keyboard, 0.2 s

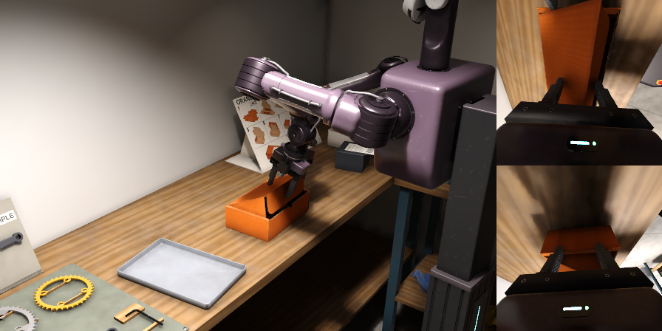R 147 835 1754, -22 92 -31, 82 0 -57, 64. L 105 793 1620, -27 94 18, 78 33 -54, 61. Base. Camera 1770, 0 41 91, 100 -1 0

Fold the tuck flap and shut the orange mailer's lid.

L> d3 f9 s2 x1
